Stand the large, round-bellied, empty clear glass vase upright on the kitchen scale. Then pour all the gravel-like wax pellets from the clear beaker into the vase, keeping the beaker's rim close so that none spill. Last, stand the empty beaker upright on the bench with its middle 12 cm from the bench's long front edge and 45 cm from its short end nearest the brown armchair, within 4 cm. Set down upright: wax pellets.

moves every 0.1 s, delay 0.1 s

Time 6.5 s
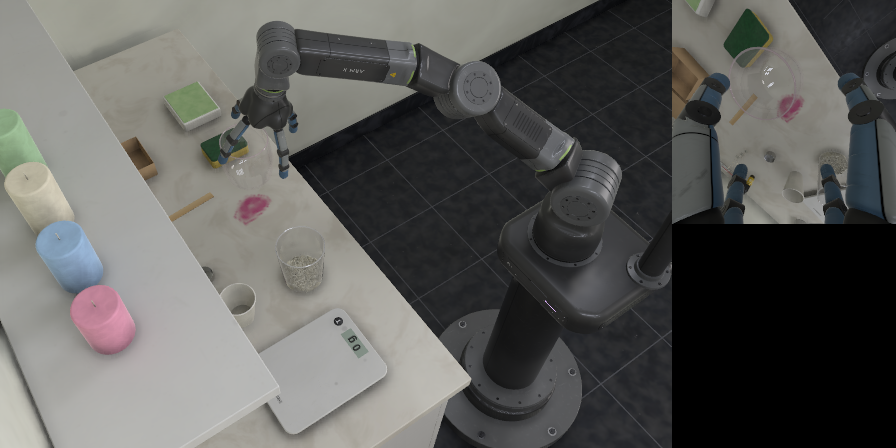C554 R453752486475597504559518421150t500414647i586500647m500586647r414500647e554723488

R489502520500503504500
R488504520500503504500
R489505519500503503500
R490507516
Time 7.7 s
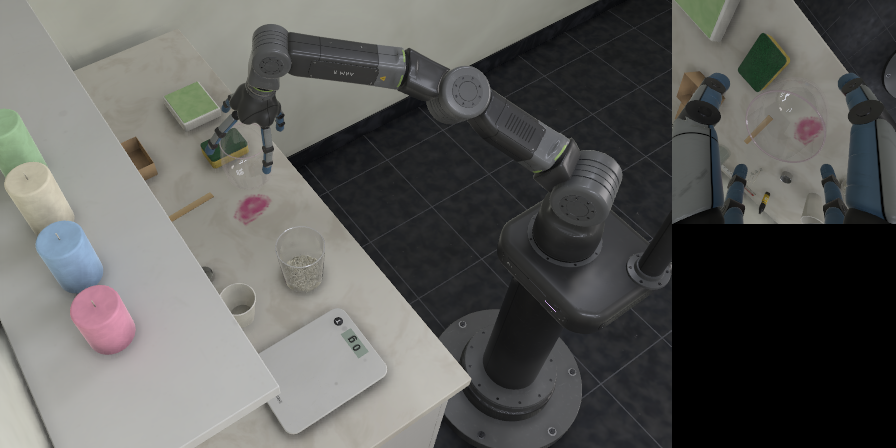C554 R445762496469595505553522418150t500414647i586500647m500586647r414500647e552729493

R498515499
R498511499
R499508500
hold
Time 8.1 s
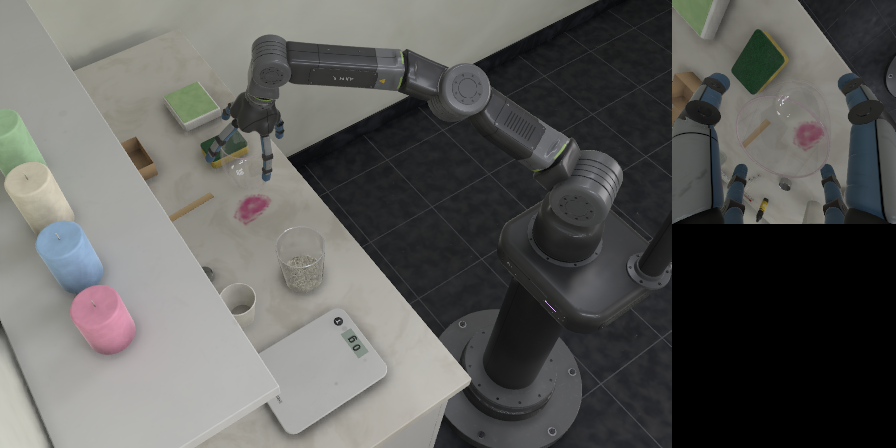C554 R444767496469595505553522418150t500414647i586500647m500586647r414500647e553730494

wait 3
Rt500505500i495500500m500495500r505500500
hold
hold
Rt500503500i496500500m500496500r504500500
Rt500503500i496500500m500496500r504500500
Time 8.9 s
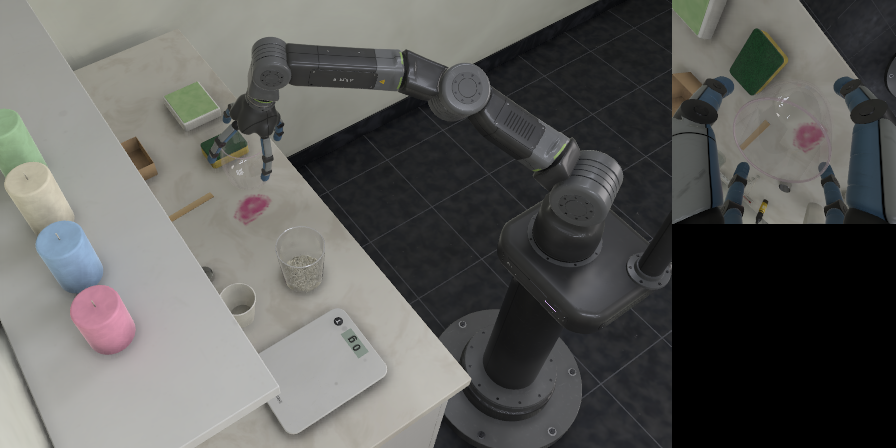C554 R444768496469595505553522418144t500420647i580500647m500580647r420500647e553730495

Rt500503500i496500500m500496500r504500500
Rt500503500i496500500m500496500r504500500
Rt500503500i496500500m500496500r504500500
Rt500503500i496500500m500496500r504500500
Rt500503500i496500500m500496500r504500500
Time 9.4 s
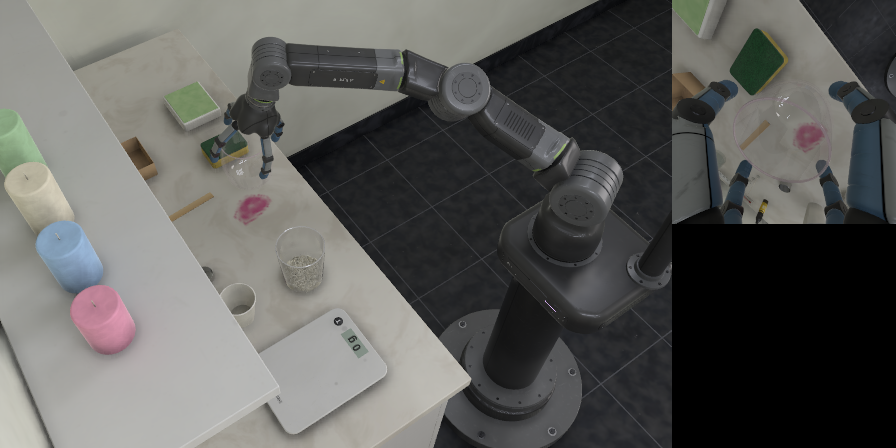C554 R444768496469595505553522418133t500425647i574500647m500574647r426500647e553730495

Rt500503500i496500500m500496500r504500500
Rt500503500i496500500m500496500r504500500
Rt500503500i496500500m500496500r504500500
Rt500503500i496500500m500496500r504500500
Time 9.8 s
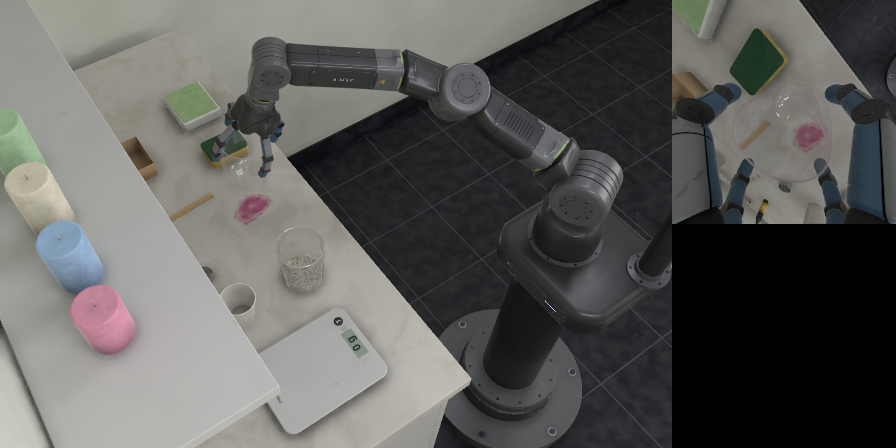C554 R444768496469595505553522418125t500429647i569500647m500569647r431500647e553730495

Rt500503500i496500500m500496500r504500500
Rt500504500i496500500m500496500r504500500
Rt500504500i496500500m500496500r504500500
Rt500504500i496500500m500496500r504500500
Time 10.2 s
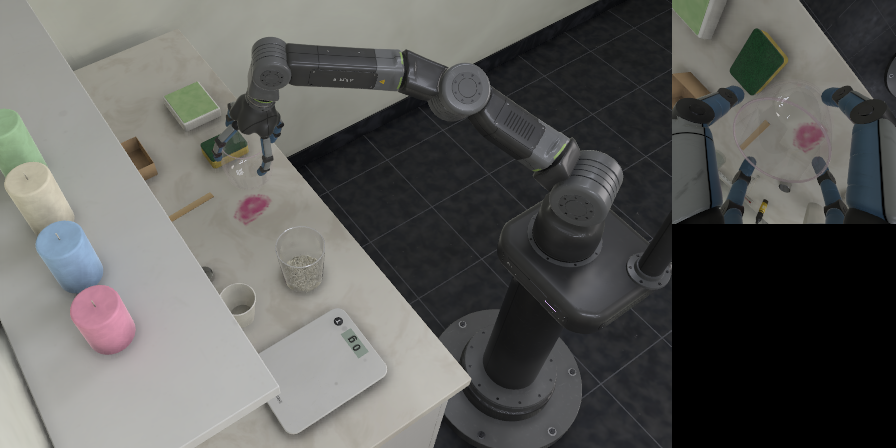C554 R444768496469595505553522418116t500433647i565500647m500565647r435500647e553730495

Rt500503500i496500500m500496500r504500500
Rt500503500i501500500m500496500r504500500
Rt500504500m500496500r504500500
Rt500504500m500501500r499500500
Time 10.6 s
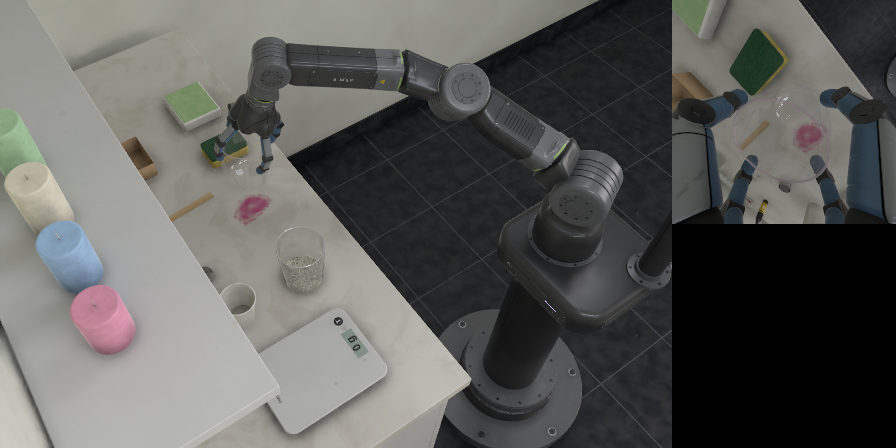C554 R444768496469595505553522418109t500437647i565500647m500561647r439500647e553730495

Rt500502500i495500500m500495500r504500500
Rt500509500i484500500m500484499r515500499
Rt500516499i474500498m500474497r525500497
Rt500518499i473500498m500473497r526500497
Ri474501498
Rr525499497
hold
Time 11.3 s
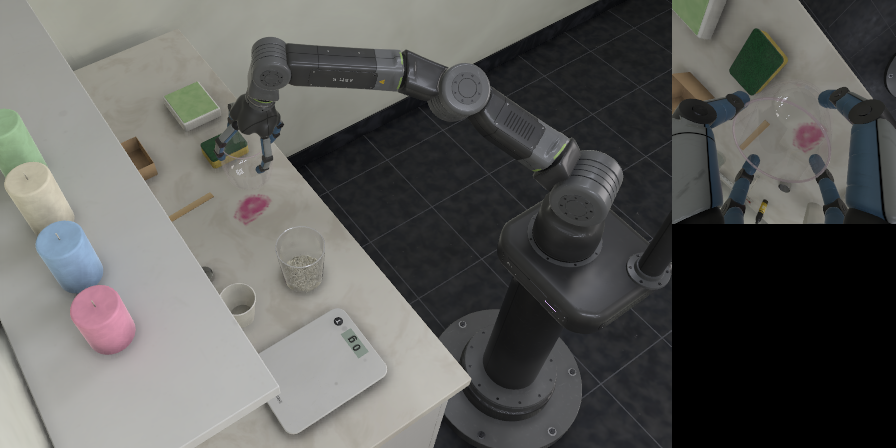C554 R444768496469595505554522418105t500439647i562499647m500559646r442501646e553730495

hold
R500499500
R500497500
R500494500
R500490500
R500487500
R500485500i474502498m499475497r525498497
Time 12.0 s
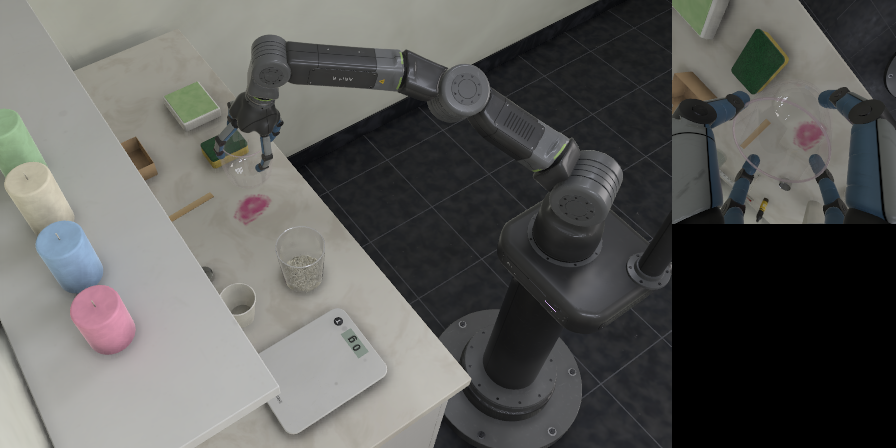C554 R444765496469595505553522418105t500439647i562500647m500559646r442501646e552730493

R502484499
R503483498
R504483498
R504484498501499500500
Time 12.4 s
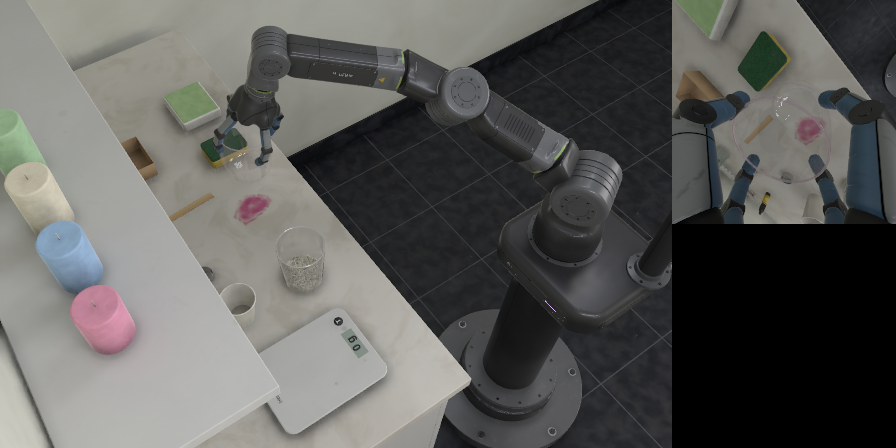C554 R445759496469595505554522418105t500439647i562500647m499559646r441500646e552729491

R504486497
R504488497
R503491497500499500500
R502494497
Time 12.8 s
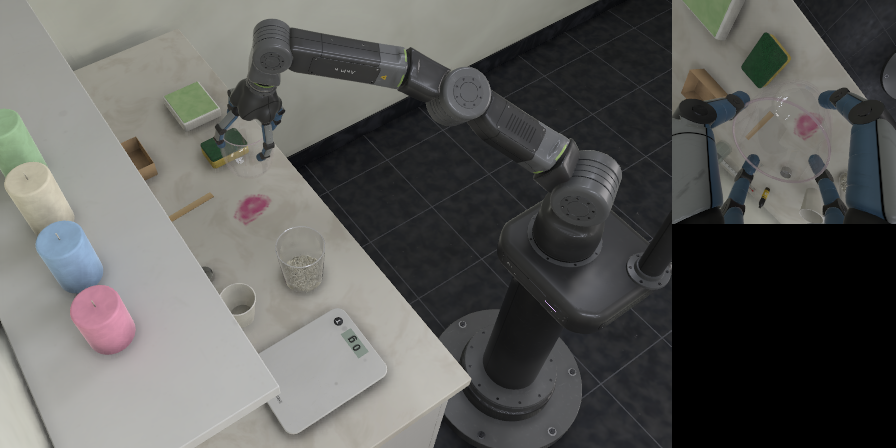C554 R446756495469595506554522419105t500439647i562500647m499559646r441500646e552728489

hold
R501498499
hold
hold
R501499500i475501498m501474497r525497497
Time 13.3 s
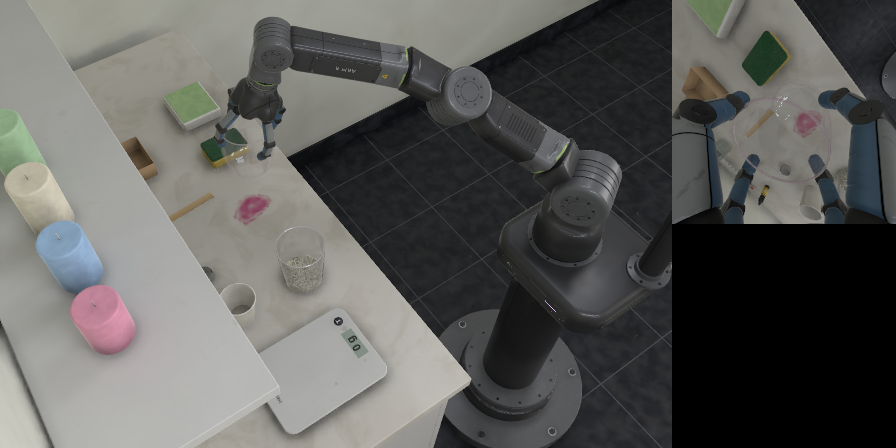C554 R447755494469595505555522419105t500439647i562500647m499559646r441500646e552727489

R501498498
R502497497e503494498
R503495494500499500500
R505492492
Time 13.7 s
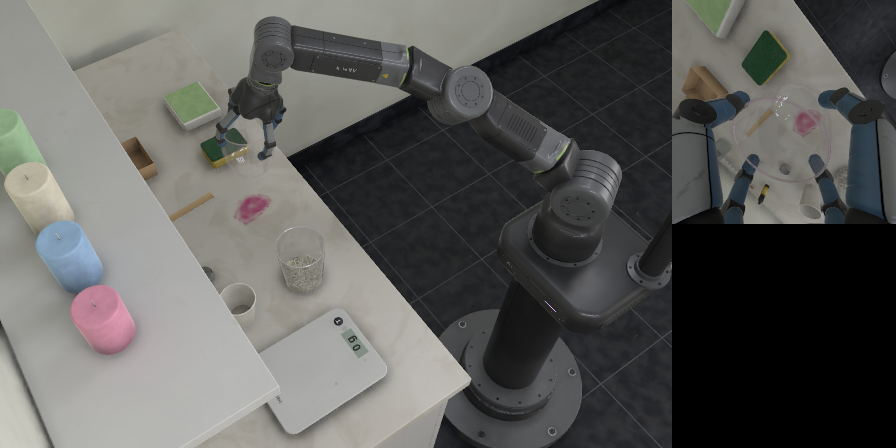C554 R447754493469595505555522420105t500439647i562500647m500559646r441500646e553726489

R506489491500498500500
R507487489
R508485486500498500500
R510483484500498500500
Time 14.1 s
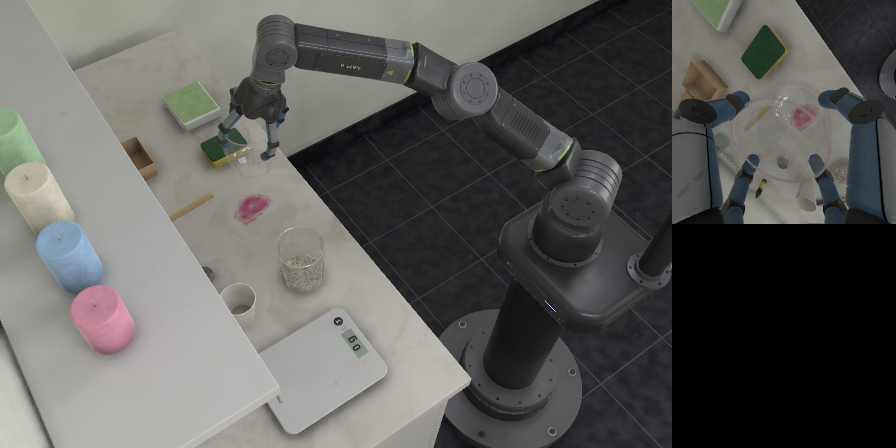C554 R449751490469595505556522421105t500439647i562500647m500559646r441500646e555723489

R511481483500497500500
R511480481500497500500
R511479479500496500500
R511480476500496500500
